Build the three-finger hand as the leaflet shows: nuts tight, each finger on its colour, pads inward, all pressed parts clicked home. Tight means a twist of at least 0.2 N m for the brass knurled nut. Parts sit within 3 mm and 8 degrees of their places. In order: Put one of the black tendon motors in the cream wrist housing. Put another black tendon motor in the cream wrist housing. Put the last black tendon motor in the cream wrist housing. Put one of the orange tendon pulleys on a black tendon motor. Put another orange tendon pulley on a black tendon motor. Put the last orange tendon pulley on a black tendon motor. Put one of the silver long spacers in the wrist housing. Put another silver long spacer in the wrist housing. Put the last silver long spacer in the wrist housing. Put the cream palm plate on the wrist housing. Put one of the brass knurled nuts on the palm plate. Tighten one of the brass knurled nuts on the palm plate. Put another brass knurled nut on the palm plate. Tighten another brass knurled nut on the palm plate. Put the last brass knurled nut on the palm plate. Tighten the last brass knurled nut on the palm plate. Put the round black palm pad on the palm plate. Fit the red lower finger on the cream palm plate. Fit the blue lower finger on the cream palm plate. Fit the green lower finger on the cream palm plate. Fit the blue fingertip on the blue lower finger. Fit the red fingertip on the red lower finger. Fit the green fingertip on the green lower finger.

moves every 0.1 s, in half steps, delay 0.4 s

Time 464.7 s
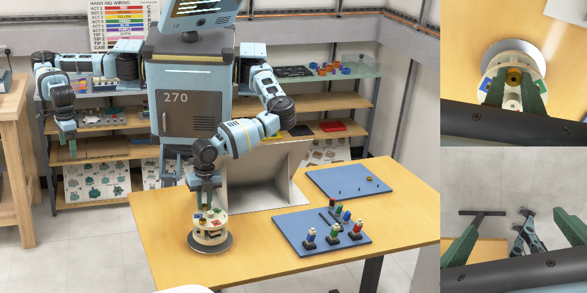C527 R365716663499600501445499584110e329655730 L493742609500600500598500519023e559666645

L498500499501564498500
L498500499500592500500
L498500499500606500500
L498500499498602499514
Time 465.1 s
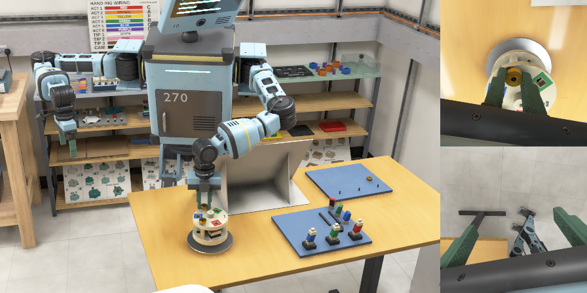C527 R365716663499600501445499584110e329655730 L493742609500600500599500488023e559666645

L498500499498562499509
L500502500500522500500
hold
L502500501500492500500
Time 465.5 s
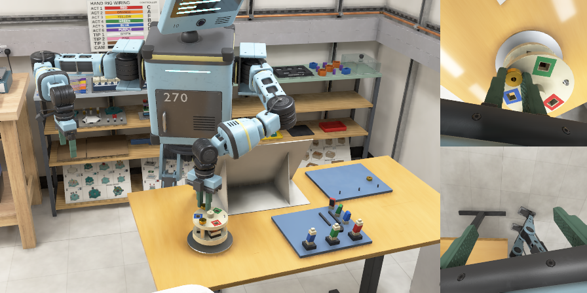C527 R365716663499600501445499584110e329655730 L492741609499600499571500430032e559665645

L500500500500450500500e498494499
L500500500500408500500
L500500500500388500500
L500500500500384500500
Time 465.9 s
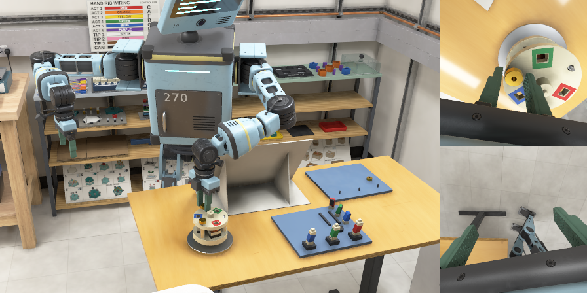C527 R365716663499600501445499584110e329655730 L493742609499600499565500424032e559665645

L500500500499384502500
L500500500499384502500
L502500501502384501500
L500500500502384501500
